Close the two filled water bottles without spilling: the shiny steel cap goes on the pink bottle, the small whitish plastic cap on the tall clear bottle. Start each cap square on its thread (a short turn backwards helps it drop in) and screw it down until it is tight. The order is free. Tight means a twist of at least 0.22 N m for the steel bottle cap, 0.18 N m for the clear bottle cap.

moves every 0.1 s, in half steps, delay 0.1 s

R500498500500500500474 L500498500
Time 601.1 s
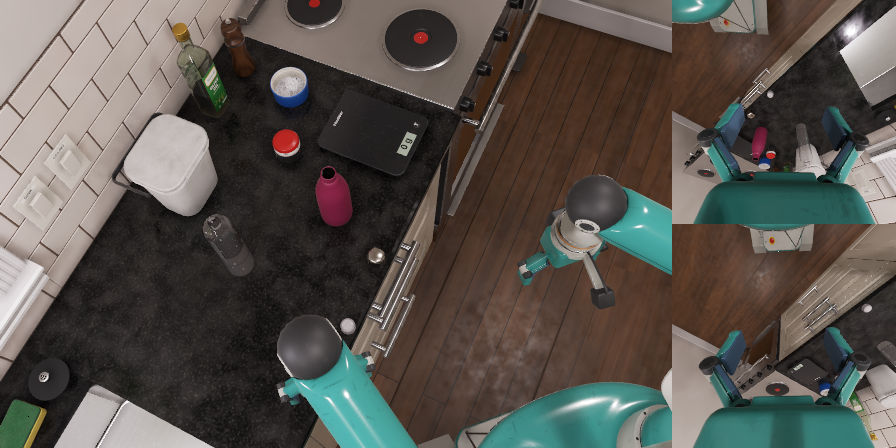C566 R562752339500600500406500467096e622720309 L474741293500600500406500467096e513720246

R501498501500496500500 L501504504503496500500
R500500506500488500500 L503512514508490500500
R501504513500474500500 L507528533517476500500
R501508521500458500500 L509546550528458498497
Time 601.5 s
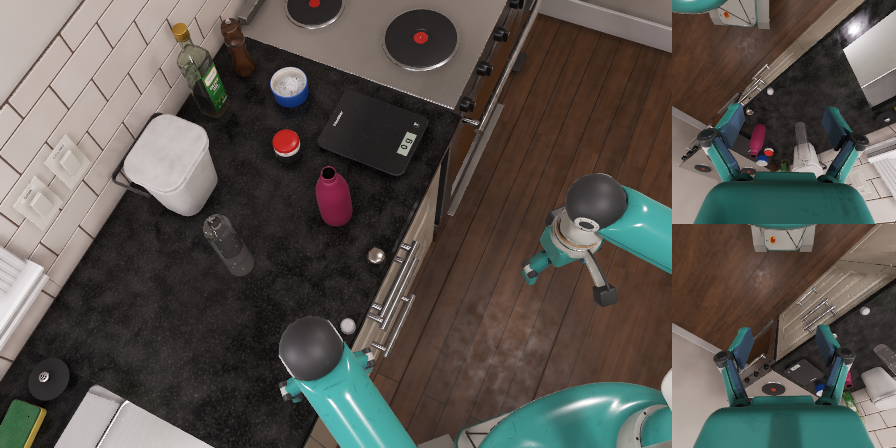C566 R562752340500600500408500461073e621720309 L475743296500600504408501462096e514720245

R501512530500444500500 L512558564535444493500
R501514535500430500500 L514562570540436486495
R501516538500422500500 L513564571540432481500
R502518540500420500500 L512562569539430477500
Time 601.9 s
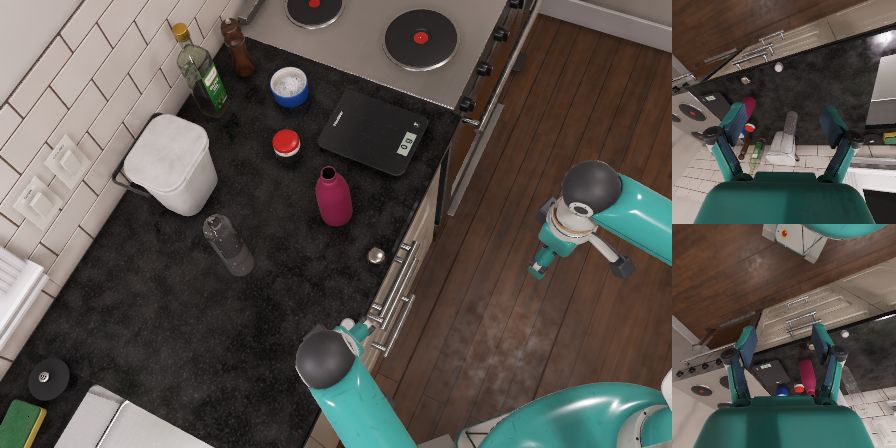C566 R563755347500600500434500425070e620721312 L478756309500596529432521430091e517719237

R502518540501420501500 L512558567536430471500
R501518541501420501500 L512556564534432467500
R501518541500420500500 L513556562535432464500
R501516541501420499500 L512556561532432461496
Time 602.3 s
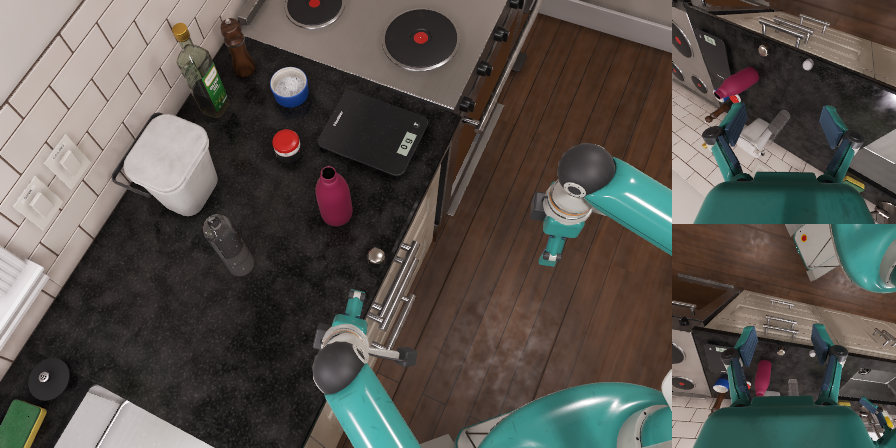C566 R563760356500600499488499401070e619723316 L480770324500586551481551416091e520719234

R502516540503420500500 L512556561529434458500
R502516540501418501500 L512556561528436457495
R502516540500418500500 L512556561529436455500
R501518541500420500500 L510556562528436454500
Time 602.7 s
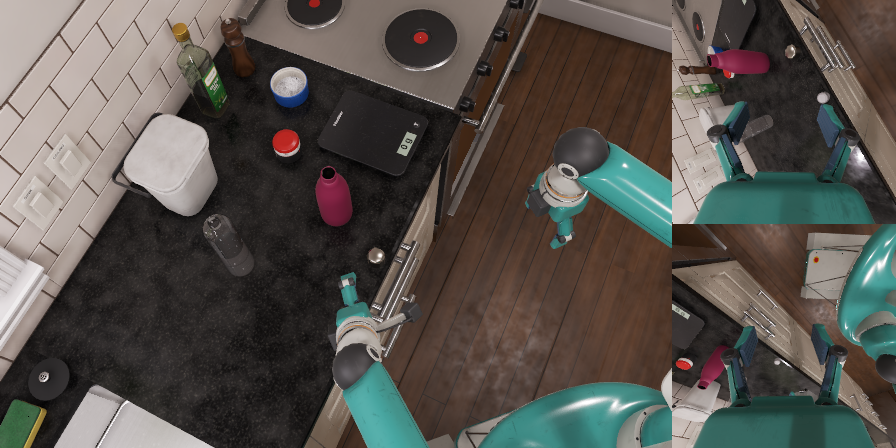C566 R564764365500600500547500412070e617726321 L483782337496574567538563432086e518719236

R502518540500420500500 L509558561525436454500
R502518540500420500500 L510558562523436452497
R502514537501430501500 L513558562525438454500
R501512530501442501500 L513558562525440457500
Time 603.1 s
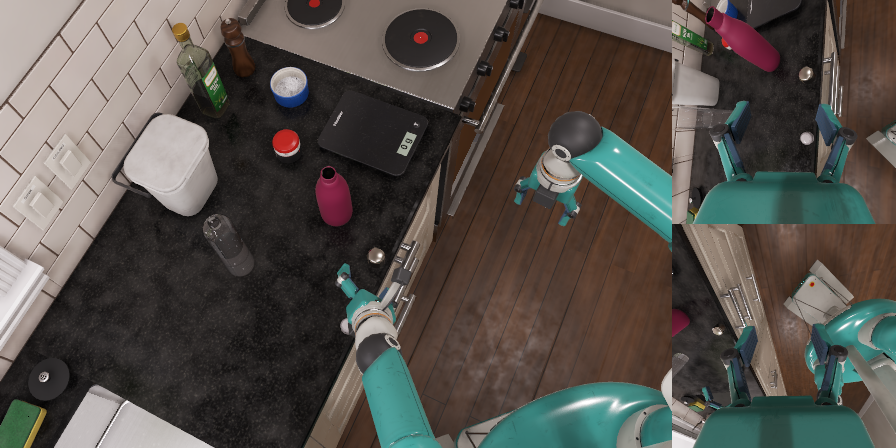C566 R564768374500600499588500453070e614730326 L485795350486565575582549472083e513720246

R501508521501454499500 L513558562525438459500
R501504513501468499500 L512560567526436461500
R501500507500482500500 L512564567529436464500
L512560564532440469497
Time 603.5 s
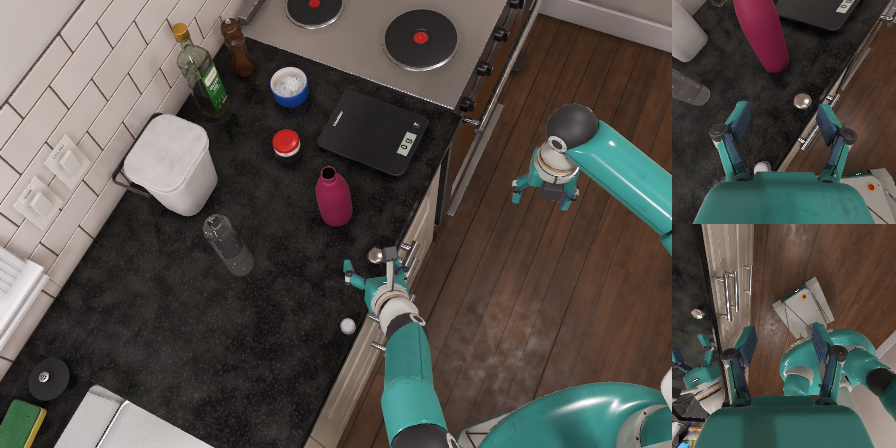C566 R564770378500600500598500481070e613732329 L488809364470558576595522521083e507724265

R500498500 L510550554529450478500
L508534537520466486500
L505518520513480493500
hold
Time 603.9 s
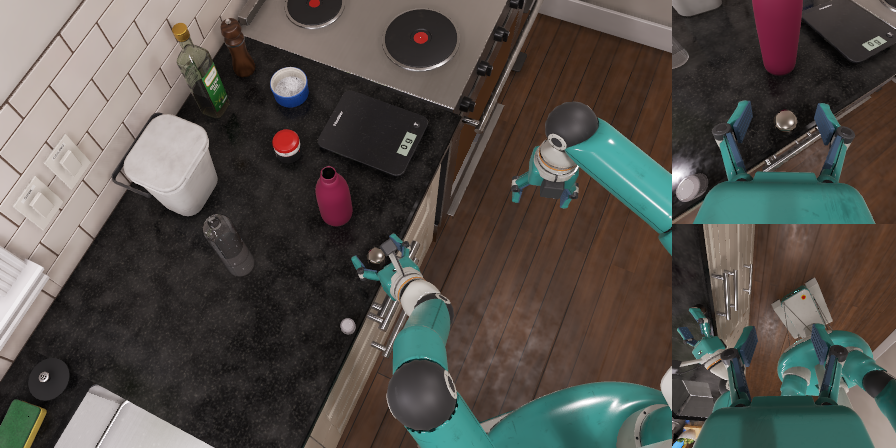C566 R564770378500600500598500483070e612733329 L489819374454551573585501553080e507732287

hold
hold
hold
L500498500
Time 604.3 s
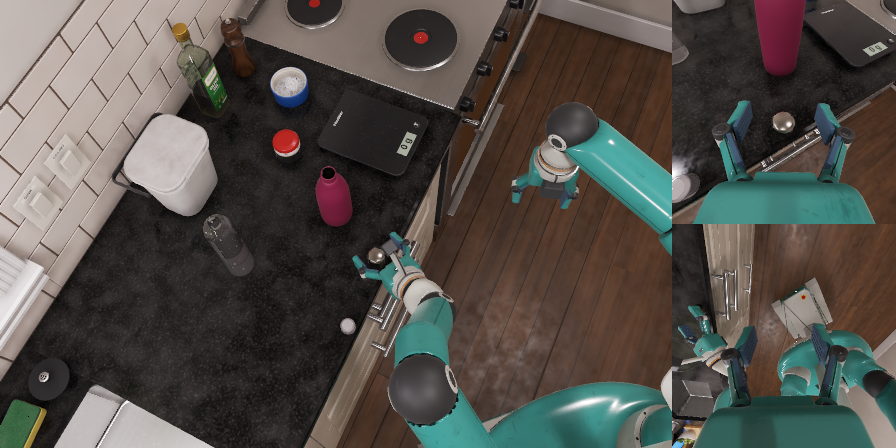C566 R564770378500600500598500483070e612733329 L490819375453550573584500554080e507733289

hold
hold
hold
hold
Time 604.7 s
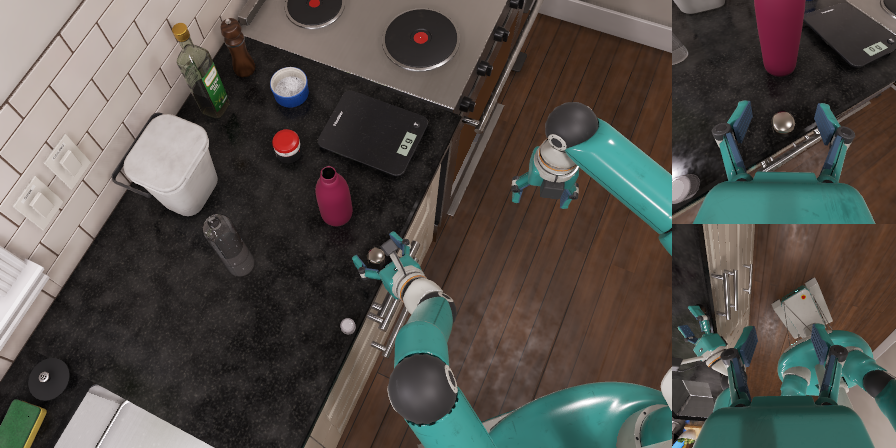C566 R564770378500600500598500482070e612733329 L490820375453550573584500554080e507733289

hold
R501496499 L501496499
hold
hold
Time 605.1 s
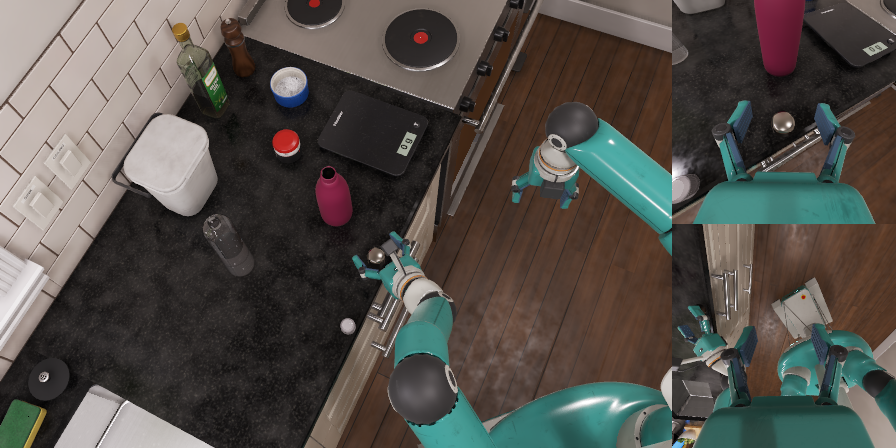C566 R564770378500600500598500482070e612733329 L490819375453550573584500554080e507733289

R500496497
hold
L500498497500500500495
L500504497
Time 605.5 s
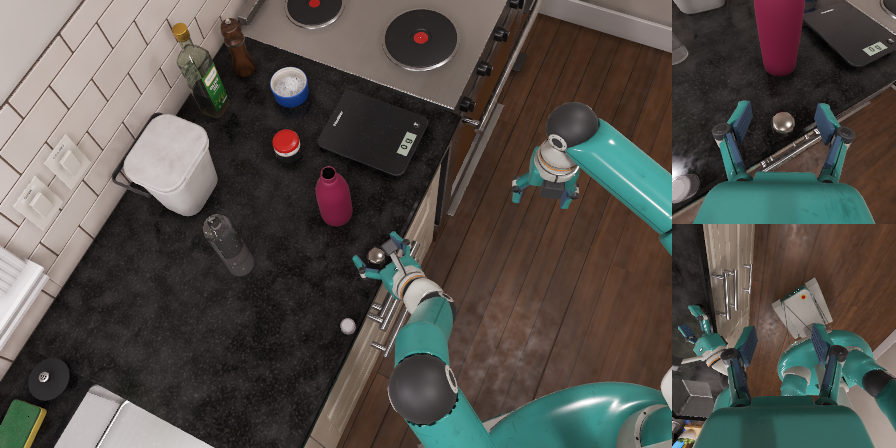C566 R564770378500600500598500482070e612733329 L490819375453550573584500554080e507733289

L501512499501500499481
L501524499
L501532496500500500487
L501534496
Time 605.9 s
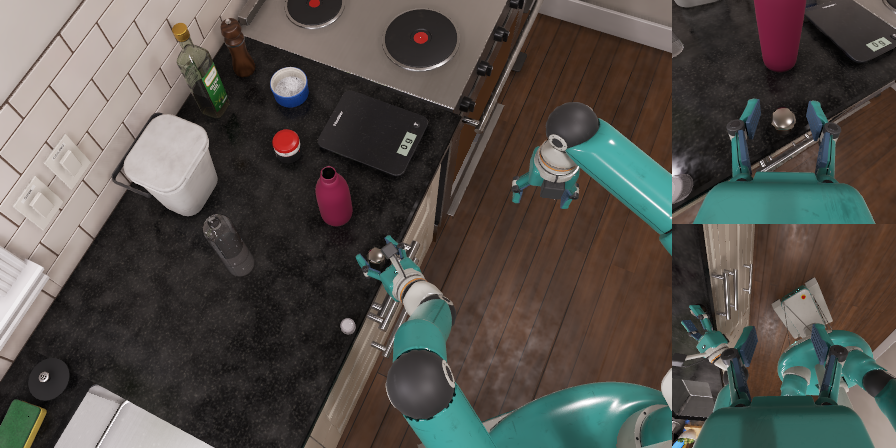C566 R564770378500600500598500482070e612733329 L490824374453550573584500554059e507735291

L501530499
L500524500
L500514500
L501504499
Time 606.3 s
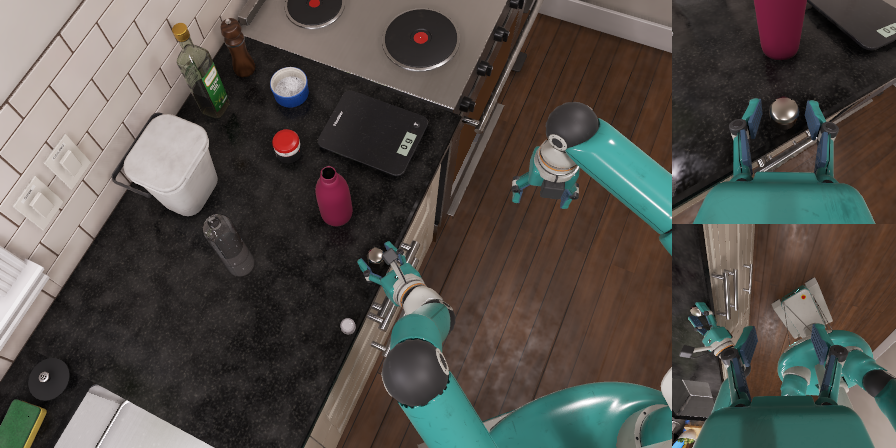C566 R564770378500600500598500482070e612733329 L490830374453550573584500554057e505739296

hold
hold
L500498500501500501460
L500498500500500500460
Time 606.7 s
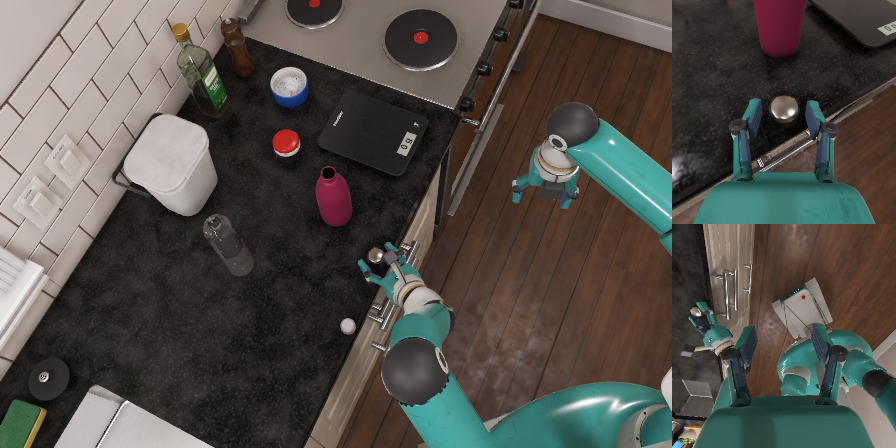C566 R564770378500600500598500482070e612733329 L490831374453550573584500554057e505739297

L500498497500500500460
L500496497500500500460
L501496499500500500460
L500496500500500500490
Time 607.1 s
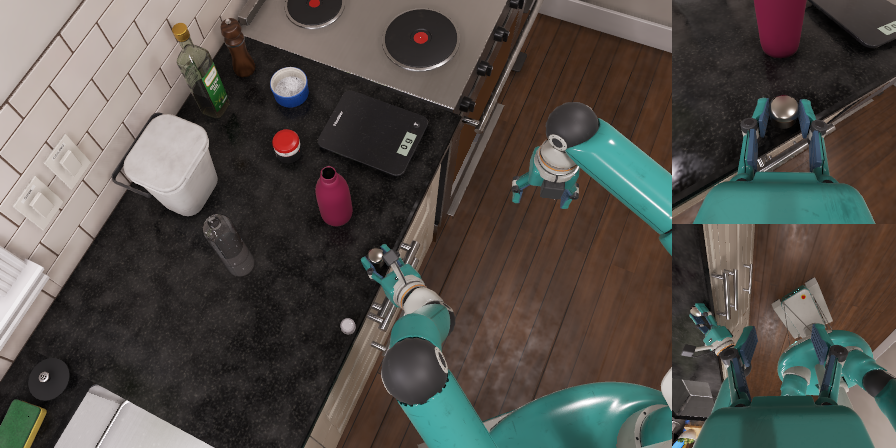C566 R564770378500600500598500482070e612733329 L490831374453550573584500554038e505739297

L500496500500500500490
L500498500500500500490
hold
hold
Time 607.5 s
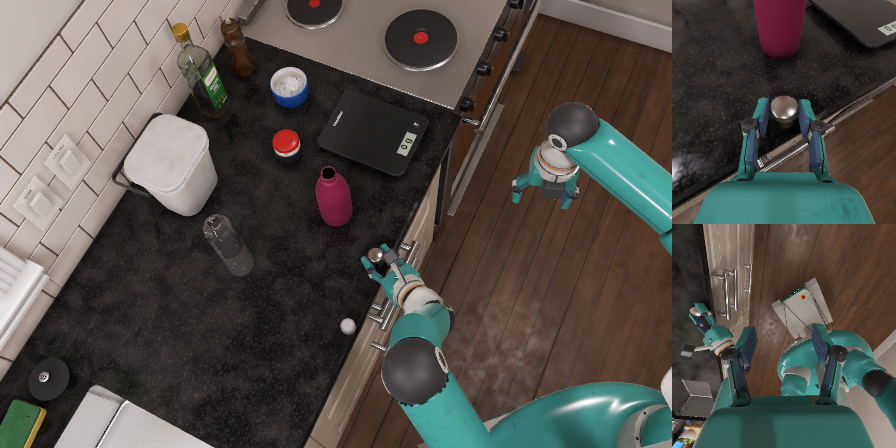C566 R564770378500600500598500482070e612733329 L490831374453550573584500554038e505739297

hold
hold
L500486497
L501470499
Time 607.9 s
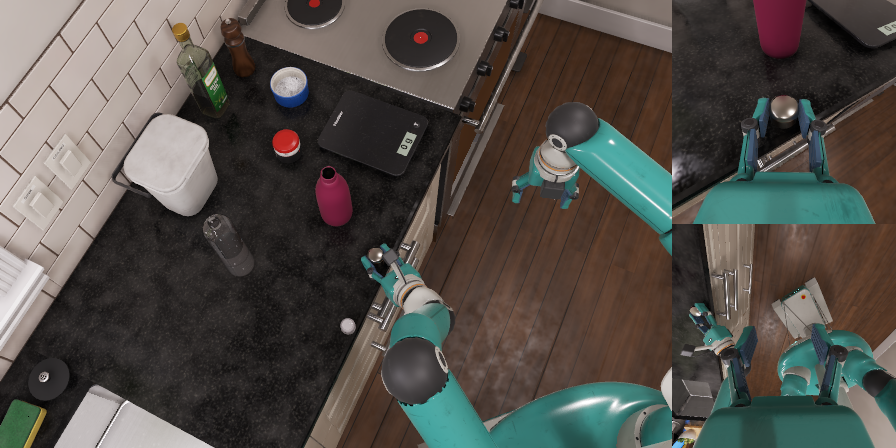C566 R564770378500600500598500482070e612733329 L490831374453550573584500554038e505740297

L500446503
L498426510
L495412521
L494406531
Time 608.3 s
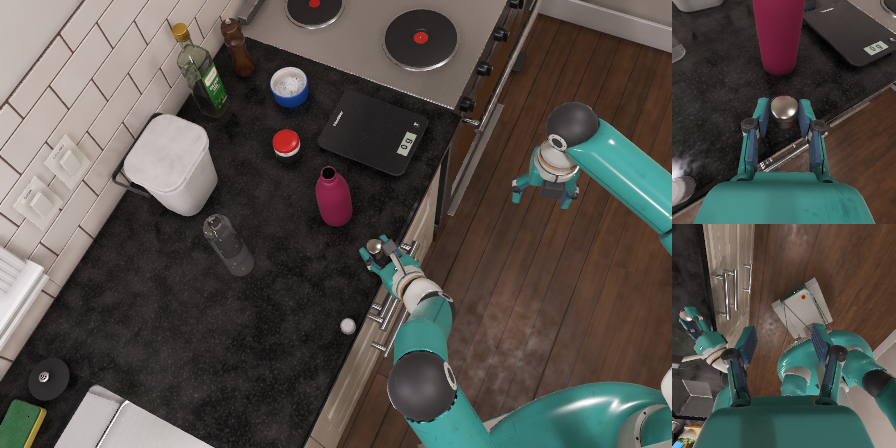C566 R564770378500600500598500482070e612733329 L490818376453550573584500554038e507734291

L494404537
L494404540501502501500
L492404541
L489406541
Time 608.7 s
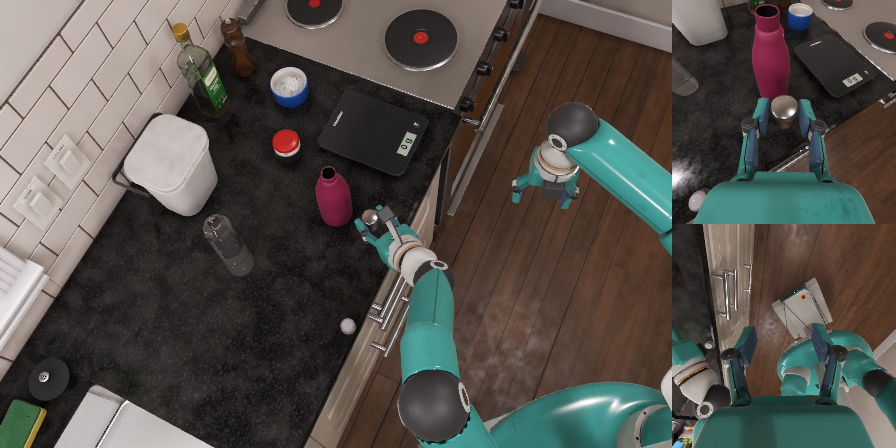C566 R564770378500600500598500482070e612733329 L488798384453550573584500554038e511728283

L484406544500502500500
L475412546500504500500
L458428549
L440448550
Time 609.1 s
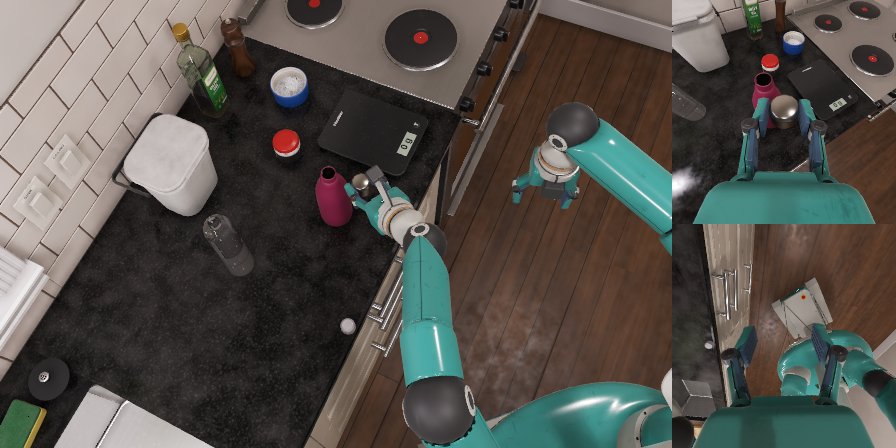C566 R564770378500600500598500482070e612733329 L484779394455550574585500552038e512727283

L430474543
L429496533501502501500
L446504522
L466504511
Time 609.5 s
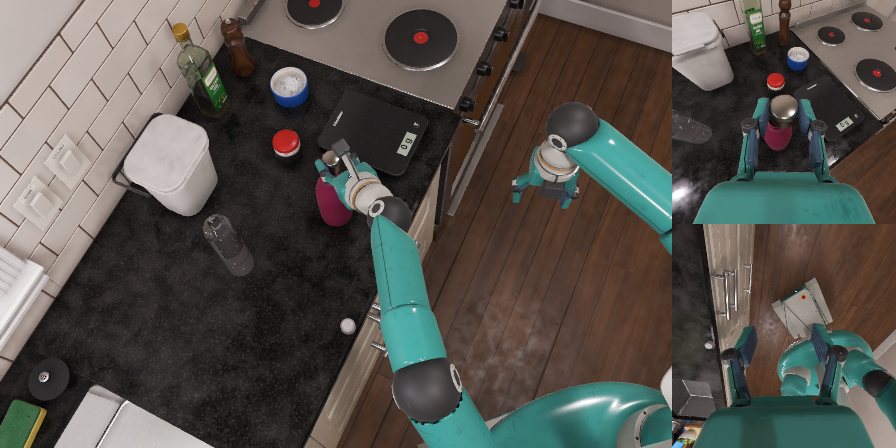C566 R564770378500600500598500482070e612733329 L470775404455550574586500552038e509732290

L486500503
L496498499
hold
hold
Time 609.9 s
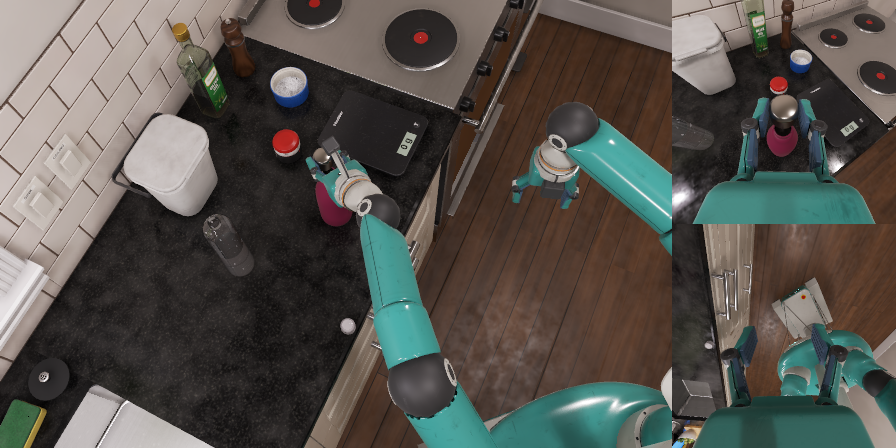C566 R564770378500600500598500482070e612733329 L467776405455550575586500551038e507735292

L503506494
L507516490
L507524490
L506526492
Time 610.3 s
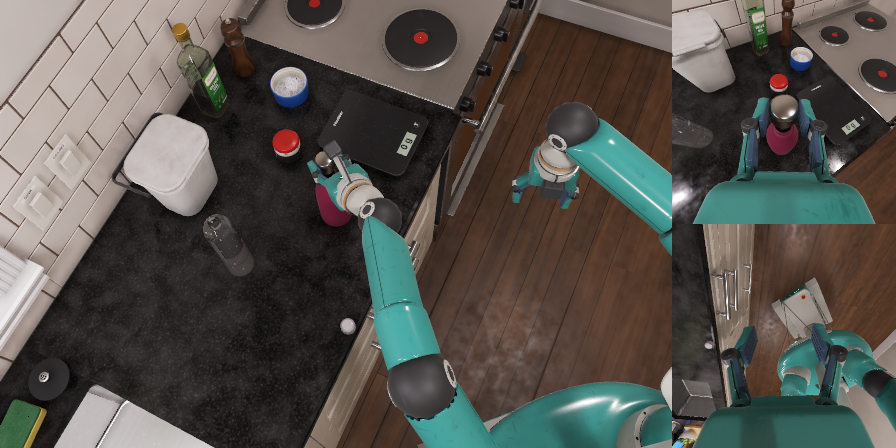C566 R564770378500600500598500482070e612733329 L468779404455550574586500552038e507734291

L504522493
L501514496
L501508499
L501506499
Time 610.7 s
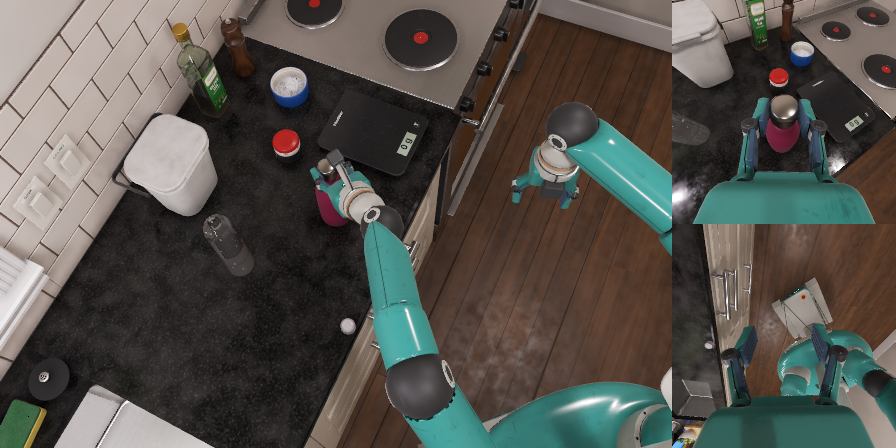C566 R564770378500600500598500482070e612733329 L468783403455549574586500552038e507735291

L501506499
L501506499499500499500
hold
hold
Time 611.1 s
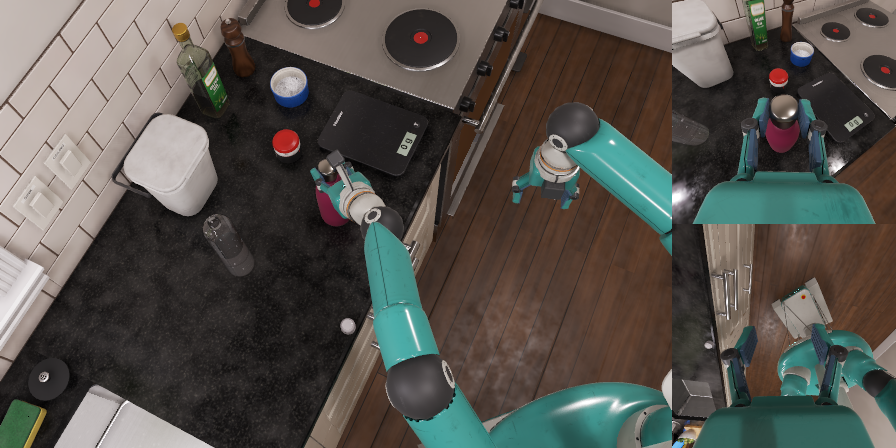C566 R565770378500600500598500482070e612733329 L468783403455549575586499552038e507735291

L500500500
L500496500
hold
L501498499
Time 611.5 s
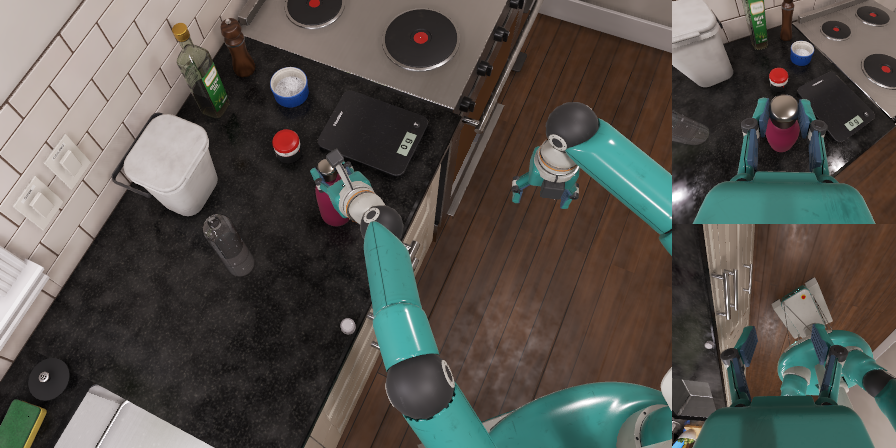C566 R564770378500600500598500482070e612733329 L468783403455550574586500552038e507735291

L501502499
L501504499
L500502500
hold
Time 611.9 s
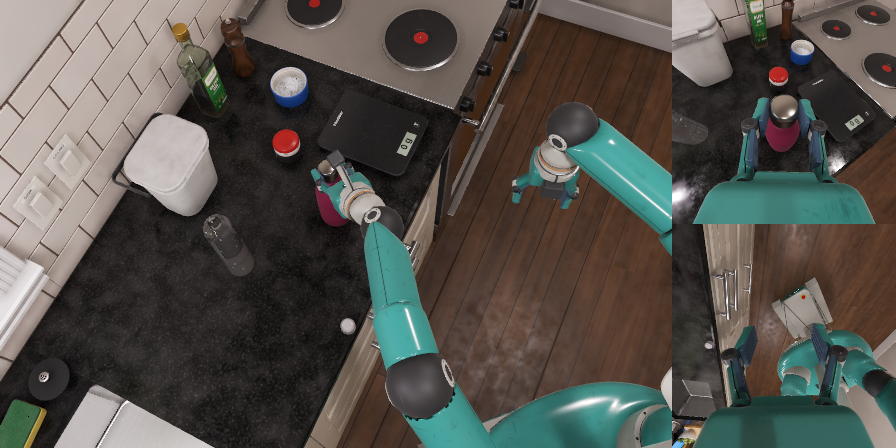C566 R564770378500600500598500482070e612733329 L468784403455550574586500552038e507735292

hold
hold
L501500499500486500500
L501502499500472500500
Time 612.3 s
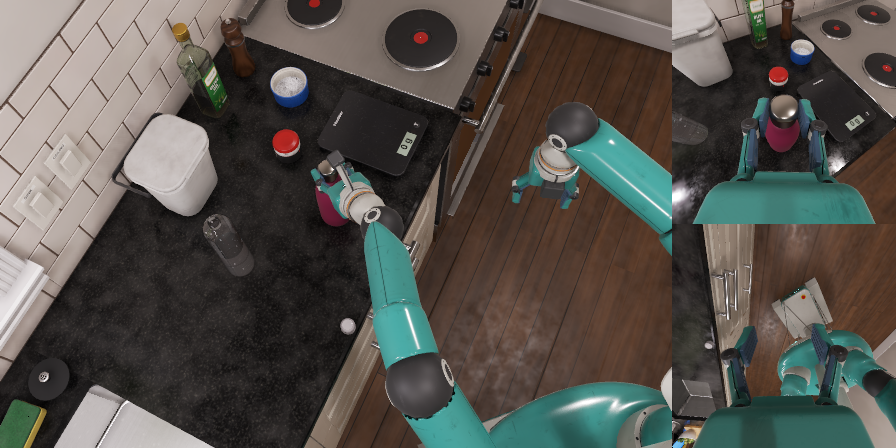C566 R564770378500600500598500482070e612733329 L468785403455550574585500553038e506735292

L503502500500468500500
L501502499500470500500
L500504497500480500500
L501504499501494501500
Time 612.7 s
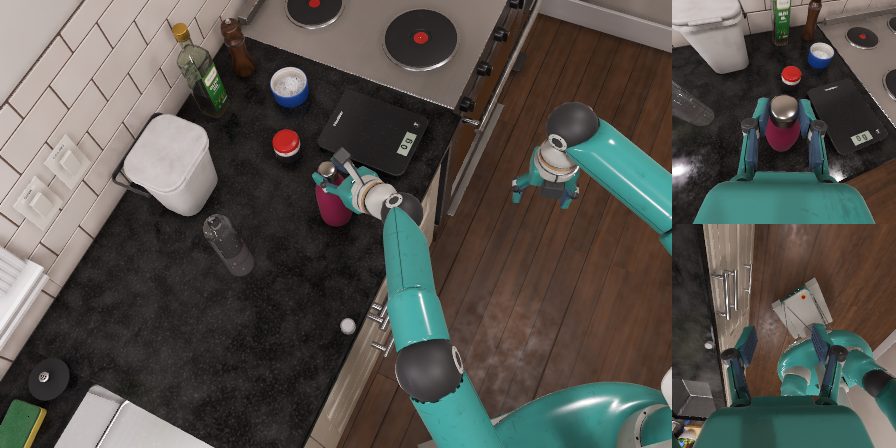C566 R564770378500600500598500482070e612733329 L469786403440550562572499570038e510737297

L500502500501512501500
L499502499500526500500
L497502497499534499500
L497502497499532499526
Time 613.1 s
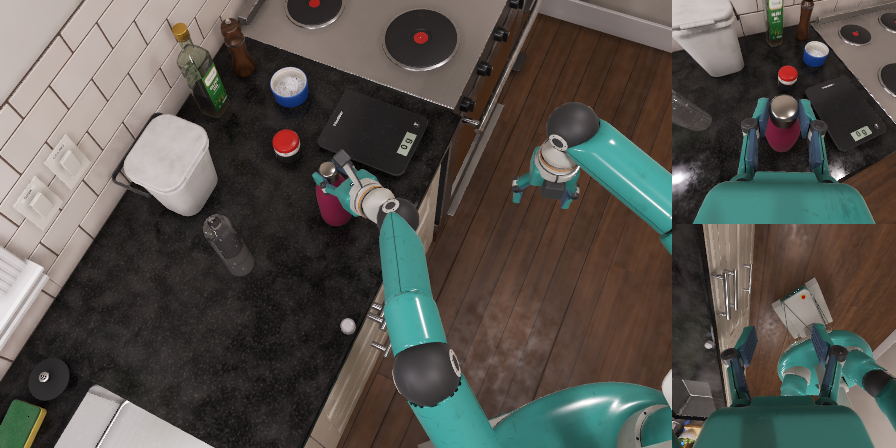C566 R565770378500600500598500482070e612733329 L469786403446550568579500562038e509736296

L499502499500520500500
hold
hold
hold
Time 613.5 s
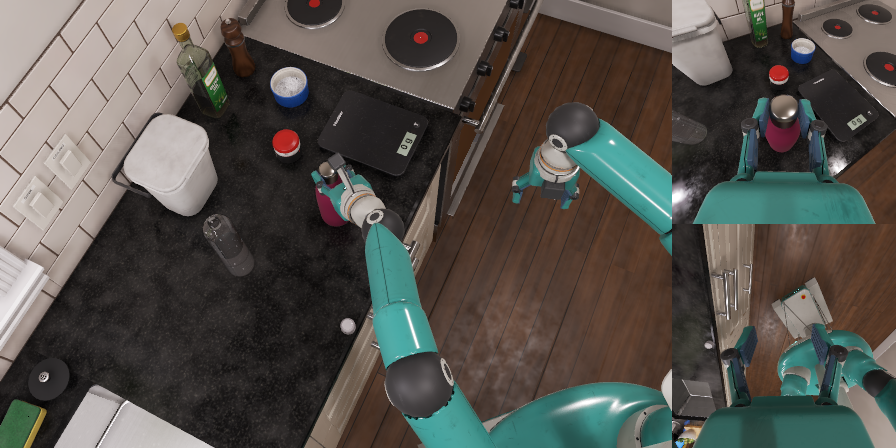C566 R565770378500600500598500482070e612733329 L468786403455549574586500552038e506735292

hold
hold
hold
hold
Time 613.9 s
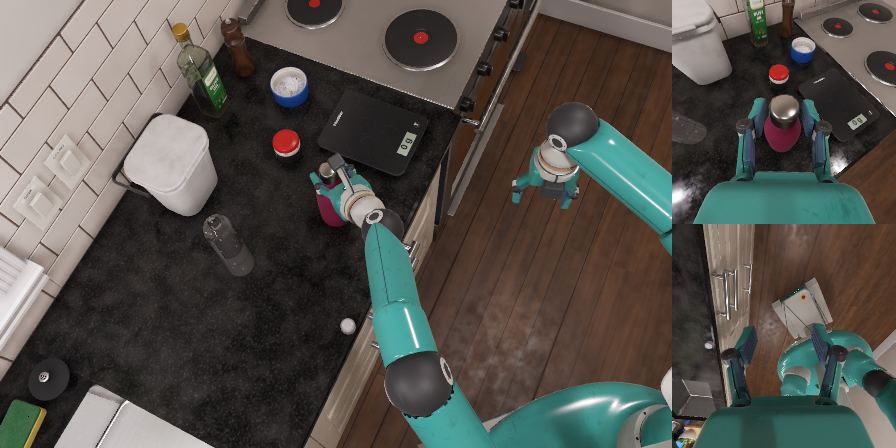C566 R564770378500600500598500482070e612733329 L468787403455550574586500552052e506735292

hold
hold
hold
L500504497503498503526
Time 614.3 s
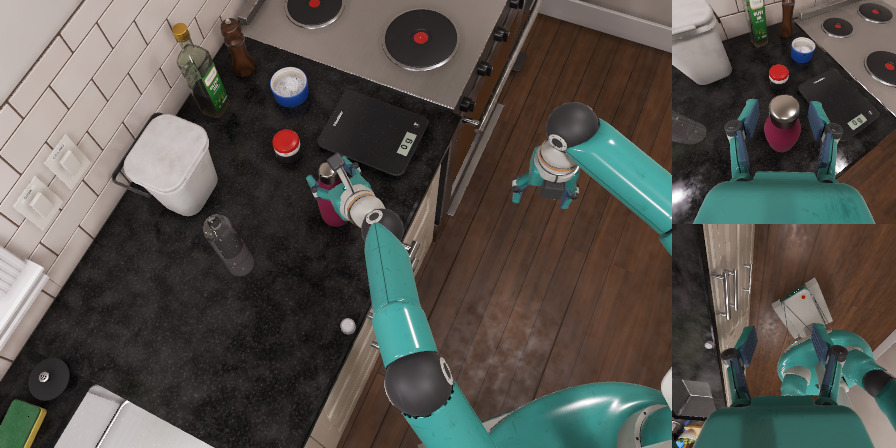C566 R564770378500600500598500482070e612733329 L468787403455550574586500552064e506736292

L501514496507498504500
L501526496510496507500
L501534496515496510500
L501544499521494513500
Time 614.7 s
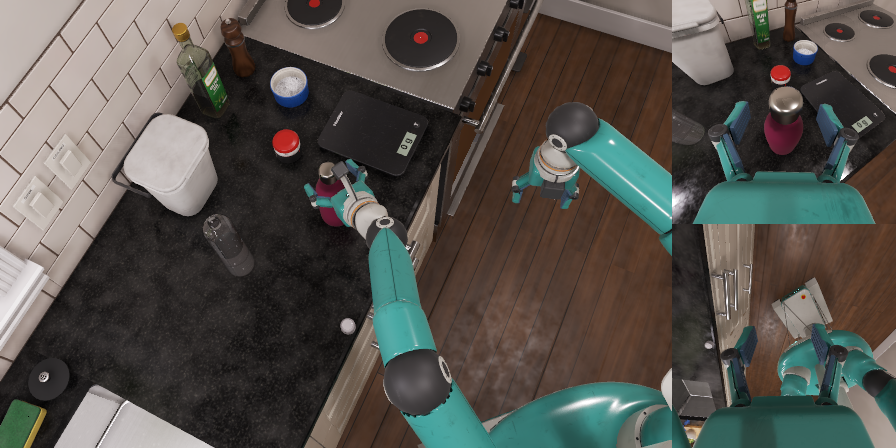C566 R564770378500600500598500482070e612733329 L468792402451544576584501554090e506736293

L500554503524494516500
L498562510525494517500
L493566515524494516500
L490556515518496513500
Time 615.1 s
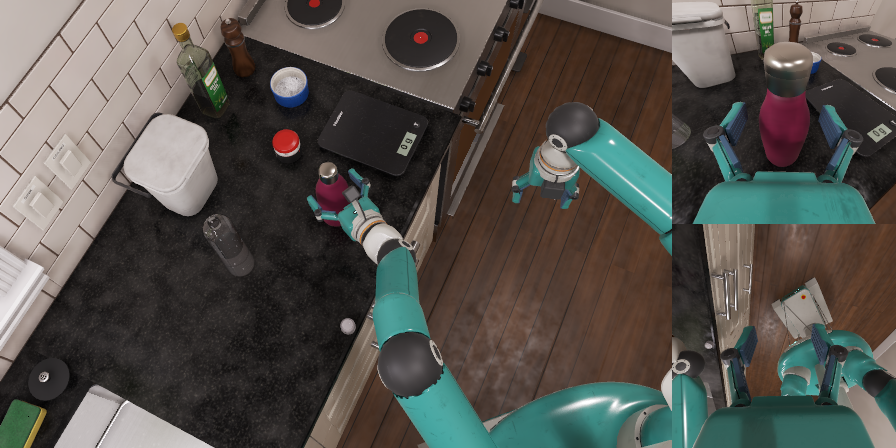C566 R564770378500600500598500482070e612733329 L468804404444524579582500558090e504743300

L493538510514498509500
L496518504508498506500
L500504500
hold
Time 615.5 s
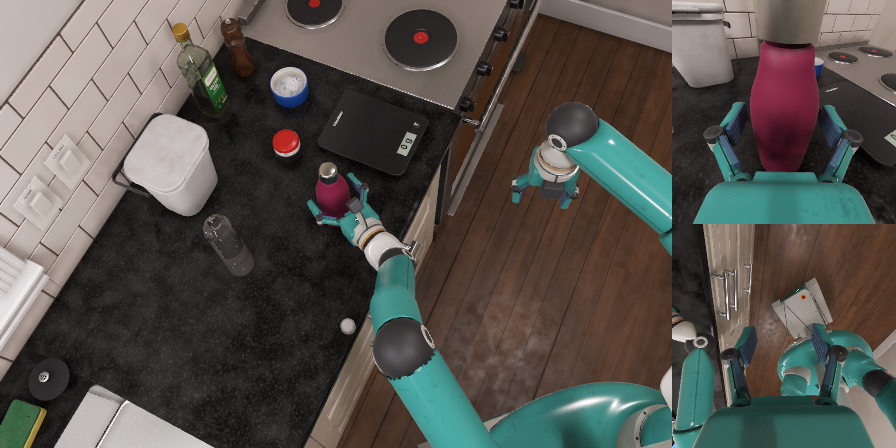C566 R564770378500600500598500482070e612733329 L466812406442514580581500559090e502753308

hold
L500498497500500500460
L500498500500500500460
L500496500500500500460
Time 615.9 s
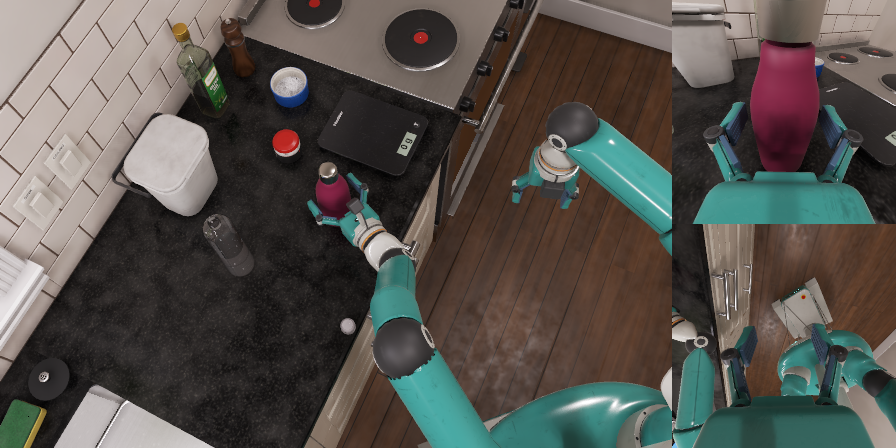C566 R564770378500600500598500482070e612733329 L466812406442514580581500559090e502753308

hold
L500496497500500500460
L500498497500500500460
L500498497500500500490
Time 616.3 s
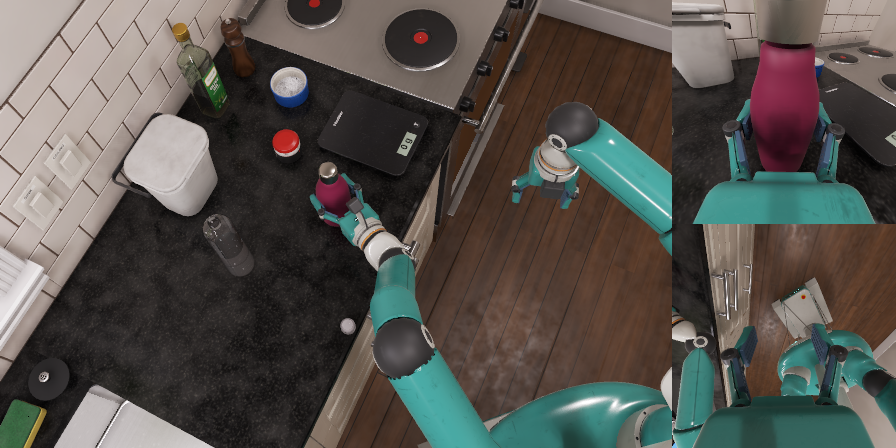C566 R564770378500600500598500482070e612733329 L466812406442514580581500559066e502753308

L500498497500500500490
L500498497500500500490
hold
hold
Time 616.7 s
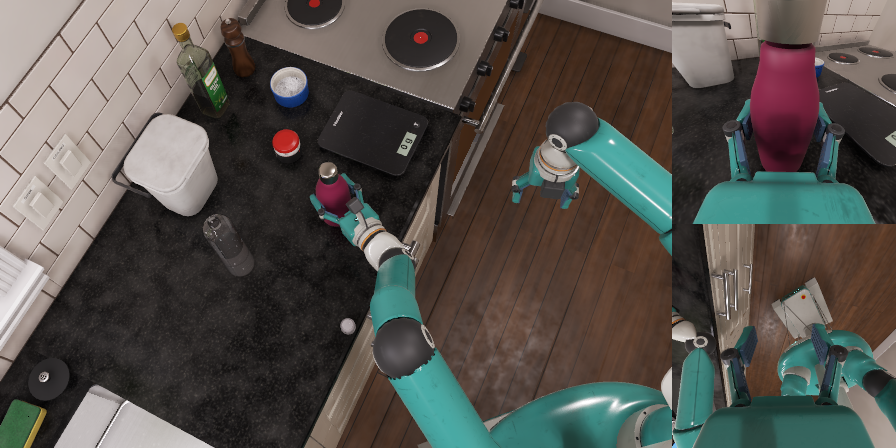C566 R564770378500600500598500482070e612733329 L466812406442514580581500559066e501753308

hold
hold
L500486497
L504476496
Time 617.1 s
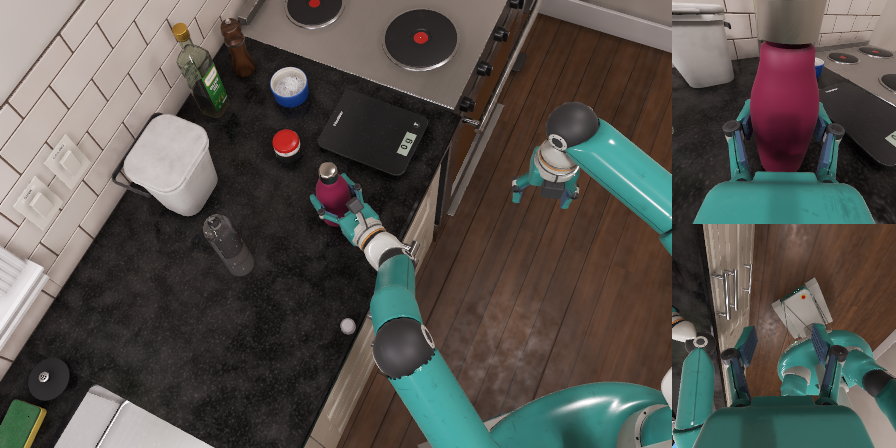C566 R564770378500600500598500482070e612733329 L466812406442514580581500559066e501753308

L526462489501502501500
L553458480501504501500
L577468470501506501500
R503496497 L590484466501506501500
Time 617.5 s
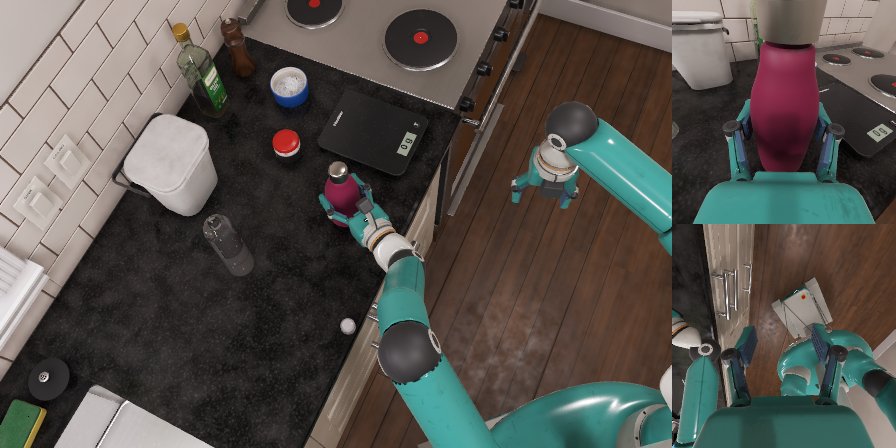C566 R564770378500600499598500482070e612733329 L474807403443515581582500557066e504748305

L594492465500506500500
L595492463501508499500
L595492463503508500500
L595494463501508501500
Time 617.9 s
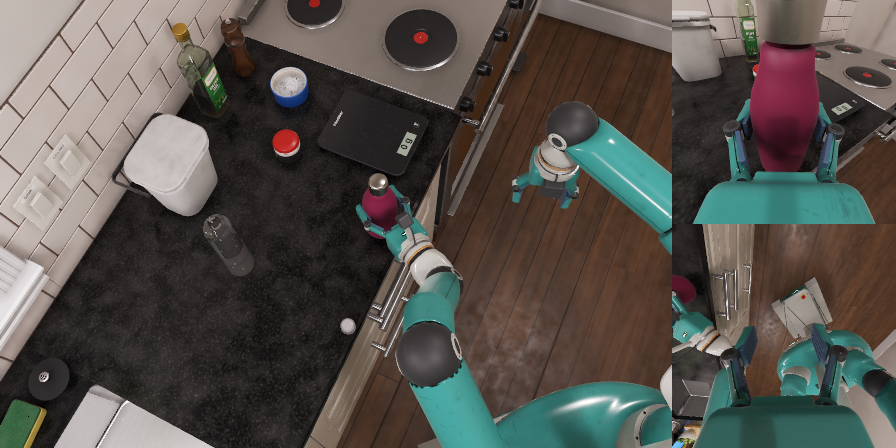C566 R565770378500600499598500482070e612733329 L494806395448515584585500553066e511741303

L597494465500506500500
R500498497 L598492463500506500500
R492498494 L598494463501508501500
R480496488 L595494463501508501500
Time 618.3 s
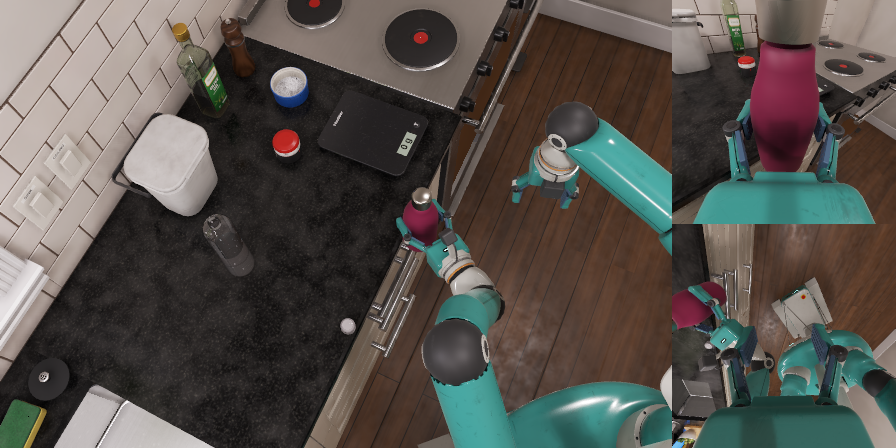C566 R564770378500600499598500482070e612733329 L514806386452515587588500548066e520737303

R461496482 L595494463500508500500
R444498476501500501500 L595494463501508499500
R435498474 L590494466503506500500
R437498475 L575494471501506501500
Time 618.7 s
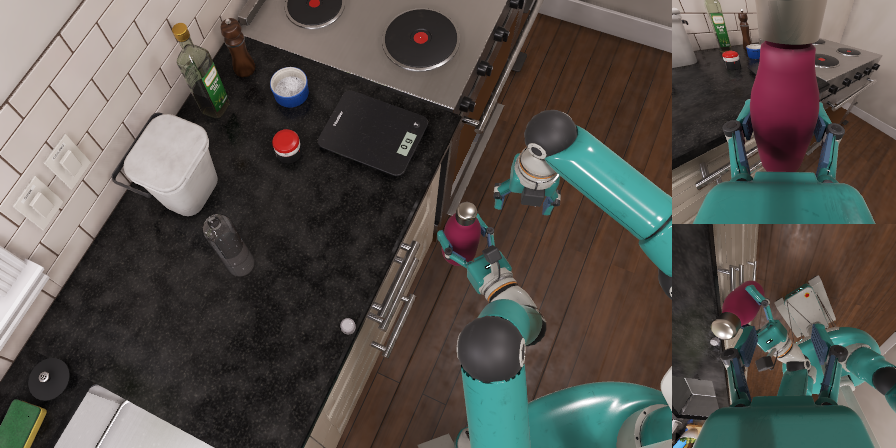C566 R555770375500600500598500482070e606735329 L534806378457515589590500543066e532734303

R452498482 L555496480
R472498488 L534496486500502500500
R489498494 L518494493
hold
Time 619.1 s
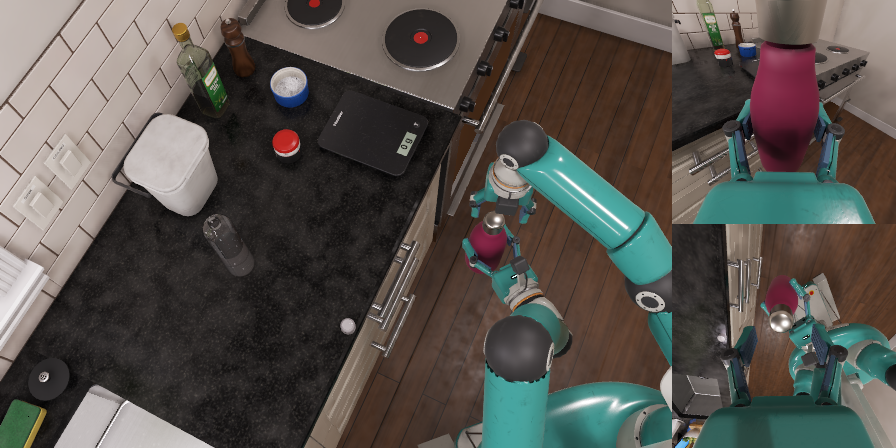C566 R546770372500600500598500482070e596741329 L544806374459514590591500541066e541733303

R500496497 L501496499
hold
hold
hold
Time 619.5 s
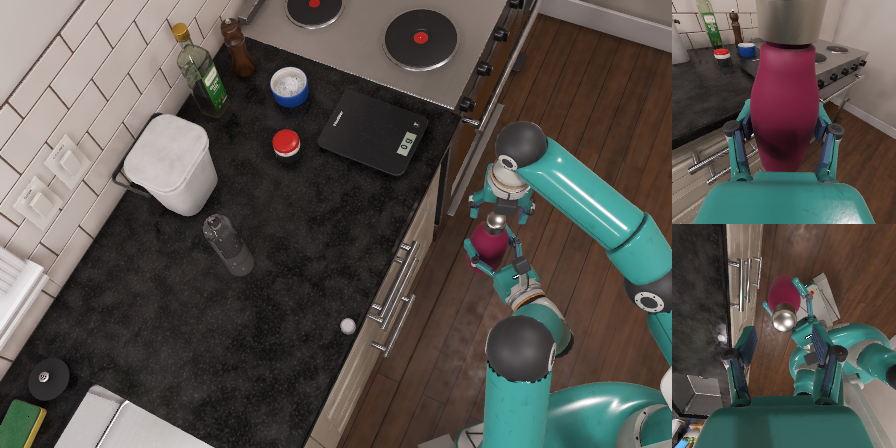C566 R545770371500600500598500482070e596741329 L544806374459514590591500541066e542733303

R501504499500500500493
R500514500500500500485
R500528500
R501538499
